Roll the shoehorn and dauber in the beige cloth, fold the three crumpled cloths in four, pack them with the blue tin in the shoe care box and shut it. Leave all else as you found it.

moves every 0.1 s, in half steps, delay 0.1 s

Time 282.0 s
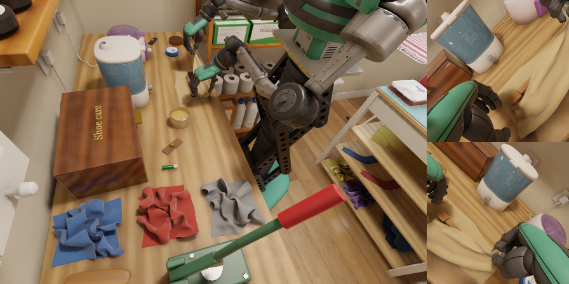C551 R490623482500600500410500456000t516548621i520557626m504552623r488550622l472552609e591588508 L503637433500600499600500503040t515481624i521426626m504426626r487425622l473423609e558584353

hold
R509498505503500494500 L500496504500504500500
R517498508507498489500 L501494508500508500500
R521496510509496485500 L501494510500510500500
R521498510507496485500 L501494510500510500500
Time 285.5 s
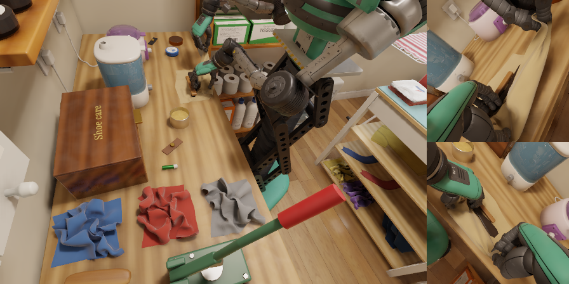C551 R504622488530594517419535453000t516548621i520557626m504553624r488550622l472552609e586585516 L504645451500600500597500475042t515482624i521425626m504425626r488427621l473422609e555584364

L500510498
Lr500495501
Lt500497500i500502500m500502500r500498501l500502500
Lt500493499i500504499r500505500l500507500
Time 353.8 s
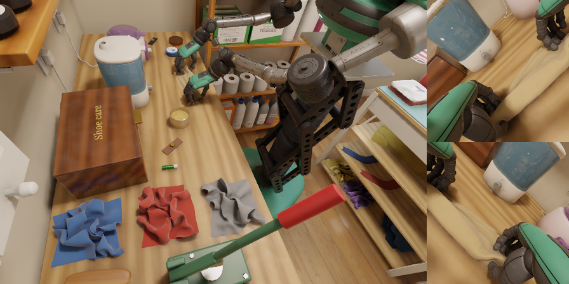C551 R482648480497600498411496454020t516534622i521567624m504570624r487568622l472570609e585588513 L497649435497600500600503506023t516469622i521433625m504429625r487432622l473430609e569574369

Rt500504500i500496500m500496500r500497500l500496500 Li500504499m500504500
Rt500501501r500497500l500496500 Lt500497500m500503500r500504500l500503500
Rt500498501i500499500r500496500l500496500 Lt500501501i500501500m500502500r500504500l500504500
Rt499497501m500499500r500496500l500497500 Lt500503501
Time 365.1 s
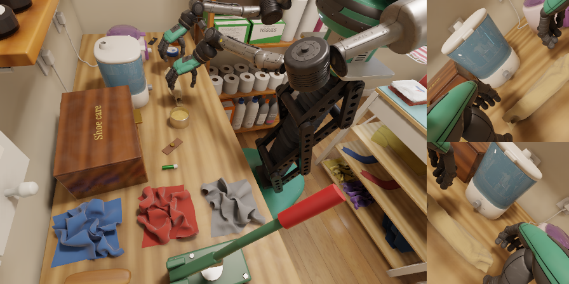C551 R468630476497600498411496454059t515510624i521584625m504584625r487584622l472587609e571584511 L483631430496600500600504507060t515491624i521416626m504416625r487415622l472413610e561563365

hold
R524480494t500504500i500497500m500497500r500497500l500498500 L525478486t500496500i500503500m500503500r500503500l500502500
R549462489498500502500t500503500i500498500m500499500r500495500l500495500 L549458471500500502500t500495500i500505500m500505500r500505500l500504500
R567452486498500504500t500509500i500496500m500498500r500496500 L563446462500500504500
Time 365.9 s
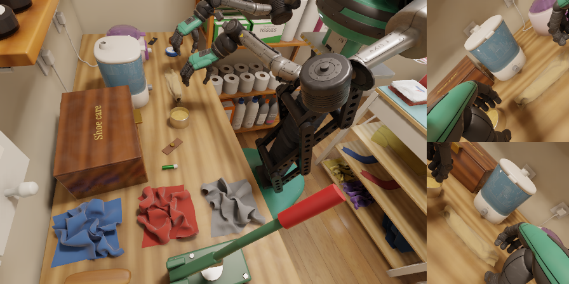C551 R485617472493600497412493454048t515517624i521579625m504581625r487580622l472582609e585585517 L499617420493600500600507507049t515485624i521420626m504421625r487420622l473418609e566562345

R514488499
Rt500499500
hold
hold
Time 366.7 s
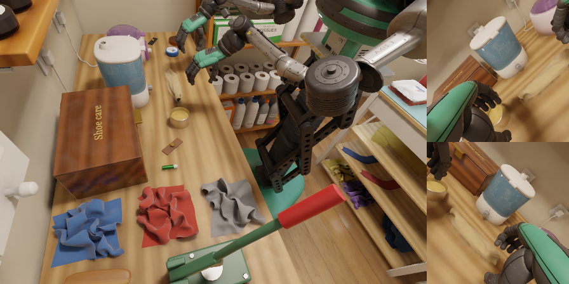C551 R487616472494600497412493454050t515514624i521579625m504580625r487580622l472582609e586585518 L501615419493600499600507507049t515485624i521421626m504421625r487420622l472418609e566561343

hold
hold
hold
L505498506502502500500
L511496513506506497500e510516499
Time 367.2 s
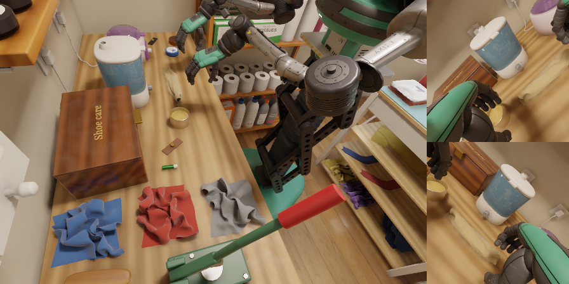C551 R487616472494600497412493454050t515514624i521579625m504580625r487580622l472582609e586585518 L501615419493600500600507506049t515485624i521421626m504421625r487420622l472418609e566561343

L516492521510510495500e520530500
L523490526512512495500e528540503
L525484526514514495500e535546507
L524480522516514496500e545554508
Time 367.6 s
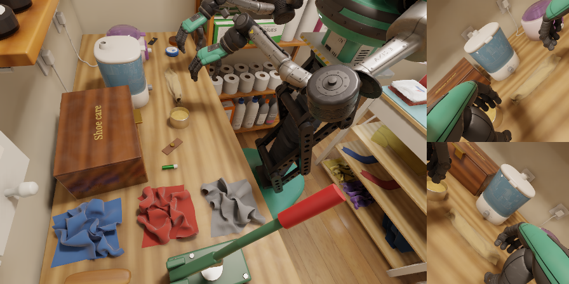C551 R487616472494600497412493454050t515514624i521579625m504580625r487580622l472582609e586585518 L505613424497600508600503499049t515485624i521421626m504421625r487420622l472418609e571568343

L521478510518514496500e557562507
L518476496518512500500e567564508
L516478476516510502500e577564509
L512482455513506505500e585560510
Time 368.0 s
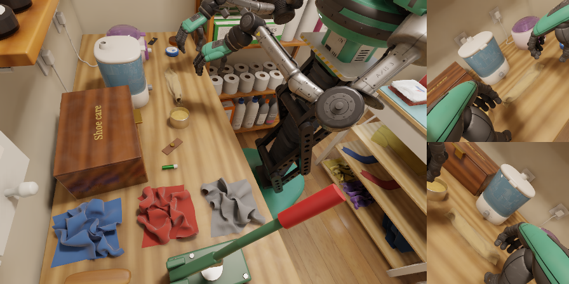C551 R487616472494600497412493454050t515514624i521579625m504580625r487580622l472582609e586585518 L509608424499598520600503491049t515485624i521421626m504421625r487420622l472418609e584581345

L509492431509504505500e593556511
L512502410503500506500e600548513
L516512392497496506500e602540512
L523520381490494505500e601532510
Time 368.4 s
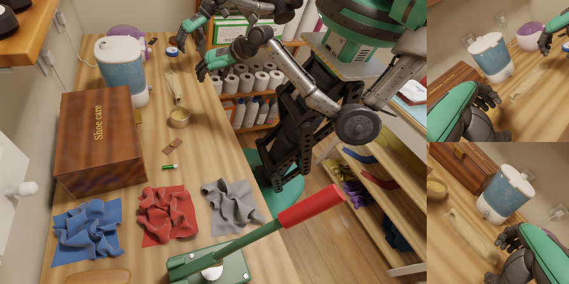C551 R487616472494600497412493454050t515514624i521579625m504580625r487580622l472582609e586585518 L511608408495597523599508490049t515485624i521421626m504421625r487420622l472418609e603590347

L530528375486494503500e599524511
L538530374484492504500e593516509
L543530379480492502500e587508508
L544528393480494500500e575502507
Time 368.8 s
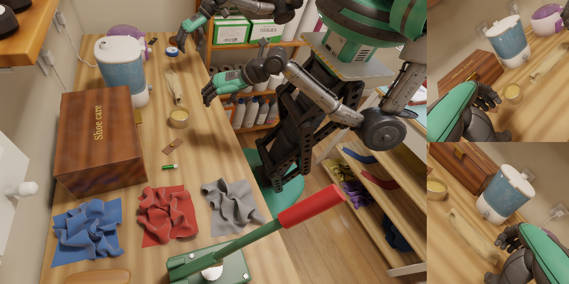C551 R487616472494600497412493454050t515514624i521579625m504580625r487580622l472582609e586585518 L518614382492599513599509495049t515485624i521421626m504421625r487420622l472418609e623594348

L542522410482496498500e561498508
R500500500 L535516428484496498500e547496506
L527512449488498497500e533498505
L515506470492498499500
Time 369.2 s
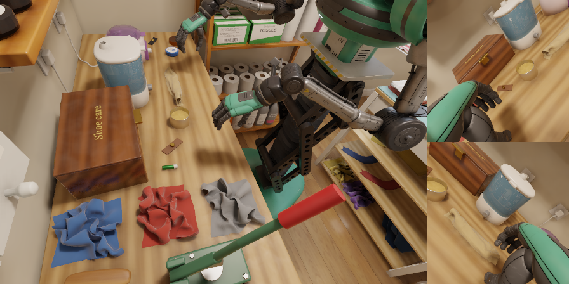C551 R487616472494600497412493454050t515514624i521579625m504580625r487580622l472582609e587585518 L526617366493600502600508496049t515485624i521421626m504421625r487420622l472418609e633593350

hold
hold
hold
hold
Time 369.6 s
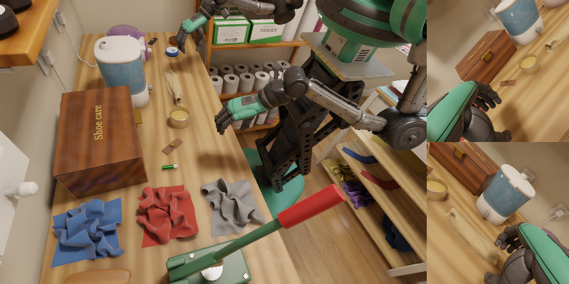C551 R487616472494600497412493454050t515514624i521579625m504580625r487580622l472582609e587585518 L526618365493600500600507497049t515485624i521421626m504421625r487420622l472418609e634593350

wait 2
R514500462
R527500425
R537500400
R537500400
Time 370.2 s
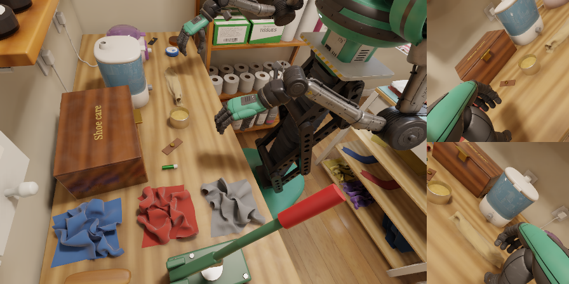C551 R490616463494600497412493454050t515514624i521579625m504580625r487580622l472582609e587588513 L526618365493600500600507497049t515485624i521421626m504421625r487420622l472418609e634593350

R535502400
R535502400
R535500402
R537500402
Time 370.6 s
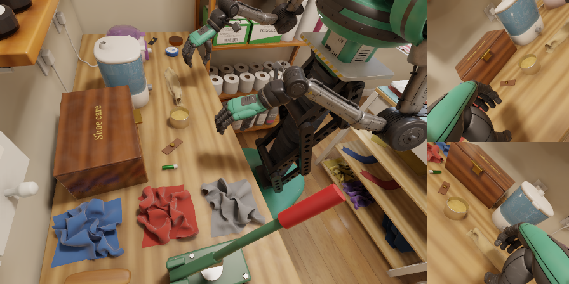C551 R497617443494600497412493454050t515514624i521579625m504580625r487580622l472582609e587592503 L526618365493600500600507497049t515485624i521421626m504421625r487420622l472418609e634593350

R537502402
R537502402
R535500402
R534500410e484504459
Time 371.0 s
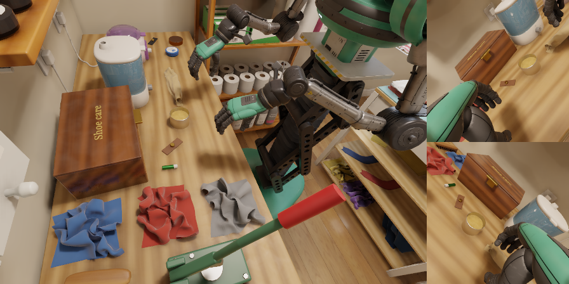C551 R505617423494600497412493454050t515514624i521579625m504580625r487580622l472582609e587596491 L526618365493600500600507497049t515485624i521421626m504421625r487420622l472418609e634593350

R521500442e480498484
hold
R500500498
R500500502
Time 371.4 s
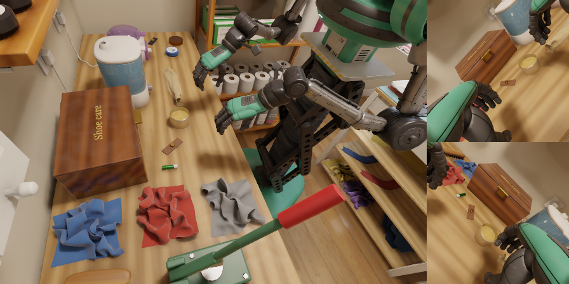C551 R508617413494600497412493454050t515514624i521579625m504580625r487580622l472582609e584595489 L526618365493600500600507497049t515485624i521421626m504421625r487420622l472418609e634593350

hold
B500502500
B499509501
B497519503
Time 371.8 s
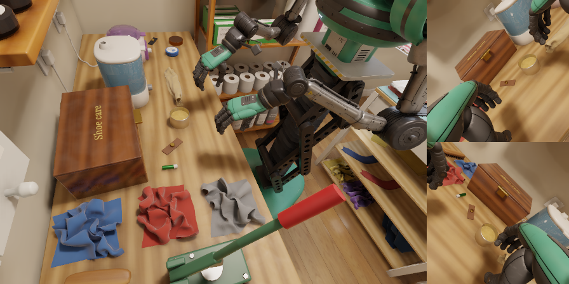C551 R508617413494600497412493454050t515514624i521579625m504580625r487580622l472582609e584595488 L526618365493600500600507497049t515485624i521421626m504421625r487420622l472418609e635593349

B495529505
B494537506
B493543507
B492547508
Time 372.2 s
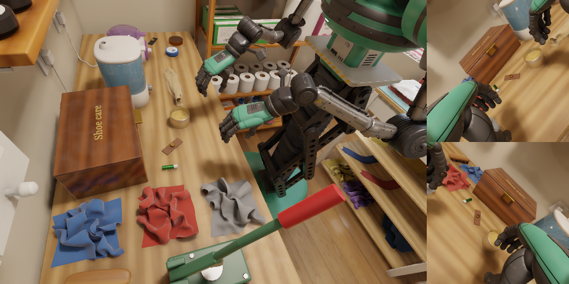C551 R513617401494600497412493452050t515514624i521579625m504580625r487580622l472582609e589595475 L532618353493600500600507498049t515485624i521421626m504421625r487420622l472418609e641593336

B492549508
B492548508
B493545507
B493540506
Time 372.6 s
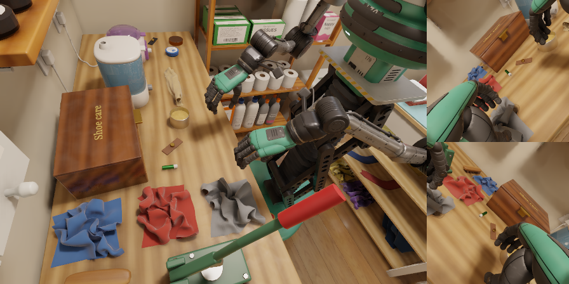C551 R521617380494600497413493450050t515514624i521579625m504580625r487580622l472582609e595595456 L541618332493600500600507500049t515485624i521421626m504421625r487420622l472418609e650593319

B495534505
B496525504
B498515503
hold
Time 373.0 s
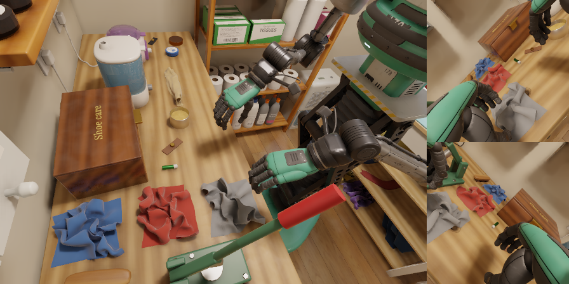C551 R527617366494600497414493449050t515514624i521579625m504580625r487580622l472582609e599595446 L547618319493600500600507502049t515485624i521421626m504421625r487420622l472418609e656593309

hold
hold
hold
hold
